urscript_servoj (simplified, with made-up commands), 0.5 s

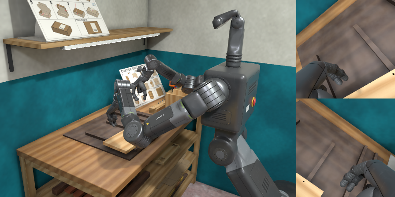R joints 66 14 -48 91 44 -107 52, 512 -41 191, -28 6 -96, 96 4 -27, 38, tips 15 20 124, 23 73 125, 6 73 125, -10 40 66, -22 39 60. L joints 50 22 -38 92 38 -104 41, 511 143 98, -35 -7 -93, -93 -4 36, 76, tips 16 -1 124, 23 -92 125, 6 -92 125, -10 -40 67, -22 -39 60. Torso joints 303. Base. Camera -278 1111 689, 51 -79 -34, -83 -55 3
right: servoj([1.1462, 0.2365, -0.8314, 1.5903, 0.7630, -1.8676, 0.8997])
right: rq_move(154)
right: set_thumb([0.015, 0.020, 0.124])
right: set_index([0.023, 0.073, 0.125])
right: set_middle([0.006, 0.073, 0.125])
right: set_ring([-0.010, 0.040, 0.066])
right: set_little([-0.022, 0.039, 0.060])
left: servoj([0.8803, 0.3824, -0.6547, 1.5984, 0.6628, -1.8068, 0.7131])
left: rq_move(54)
left: set_thumb([0.016, -0.001, 0.124])
left: set_index([0.023, -0.092, 0.125])
left: set_middle([0.006, -0.092, 0.125])
left: set_ring([-0.010, -0.040, 0.067])
left: set_little([-0.022, -0.039, 0.060])
set_torso([0.303])
set_base([0.000, 0.000, 0.0000])

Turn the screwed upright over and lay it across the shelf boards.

right: servoj([1.2560, 0.0340, -1.1027, 1.1386, 0.9526, -1.6707, 0.9783])
right: set_thumb([0.015, 0.021, 0.123])
right: set_ring([-0.010, 0.041, 0.065])
right: set_little([-0.021, 0.039, 0.060])
left: servoj([0.8981, 0.5184, -0.4973, 1.4123, 0.8780, -1.8078, 0.5071])
left: rq_move(126)
left: set_thumb([0.015, -0.020, 0.123])
left: set_index([0.023, -0.077, 0.125])
left: set_middle([0.006, -0.076, 0.124])
left: set_ring([-0.010, -0.040, 0.066])
left: set_little([-0.021, -0.039, 0.060])
set_base([0.000, 0.000, 0.0002])
